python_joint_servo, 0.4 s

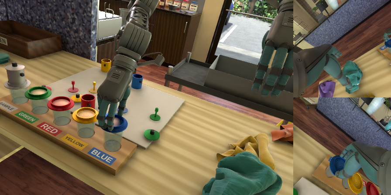R joints 38 5 -38 56 9 -52 29, 677 -91 127, 0 -1 -100, 100 8 0, 52, tips 15 12 124, 24 79 125, 6 80 125, -11 43 56. L joints 61 50 -69 104 41 -70 56, 596 207 323, 0 0 -100, -100 0 0, 96, tips 15 12 123, 21 -106 124, 4 -106 125, -13 -107 122. Torso joints 548. Camera 1085 153 471, -81 -32 -49, -44 88 15
right.servo_j([0.659, 0.096, -0.667, 0.972, 0.153, -0.906, 0.509])
right.gripper.move(0.052)
right.move_thumb(0.015, 0.012, 0.124)
right.move_index(0.024, 0.079, 0.125)
right.move_middle(0.006, 0.080, 0.125)
right.move_ring(-0.011, 0.043, 0.056)
left.servo_j([1.056, 0.864, -1.212, 1.819, 0.722, -1.214, 0.978])
left.gripper.move(0.096)
left.move_thumb(0.015, 0.012, 0.123)
left.move_index(0.021, -0.106, 0.124)
left.move_middle(0.004, -0.106, 0.125)
left.move_ring(-0.013, -0.107, 0.122)
torso.move(0.548)

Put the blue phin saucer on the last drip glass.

right.servo_j([0.656, 0.097, -0.667, 0.968, 0.153, -0.894, 0.506])
right.gripper.move(0.037)
right.move_thumb(0.016, 0.028, 0.122)
right.move_index(0.023, 0.071, 0.124)
right.move_middle(0.006, 0.074, 0.124)
right.move_ring(-0.011, 0.044, 0.056)
left.servo_j([1.056, 0.864, -1.212, 1.819, 0.722, -1.213, 0.977])
